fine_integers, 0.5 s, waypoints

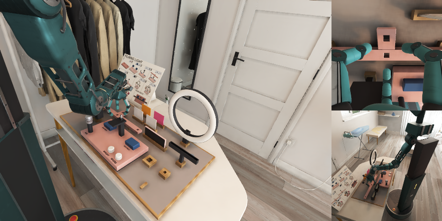R 155 468 60, 0 0 -100, 24 -97 0, 67, tips 0 -42 152, 36 21 152, -36 21 152. Base. Camera 311 -393 595, 12 85 -51, 99 -7 11
15519,46841,5982,-31150,-3829,16,6656,0,-4177,15226,3587,2071,15238,-3598,2077,15222,0,0,0

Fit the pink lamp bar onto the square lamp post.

15595,46933,3899,-31145,-3821,24,5635,0,-3571,15227,3187,1871,15238,-3198,1877,15222,0,0,0
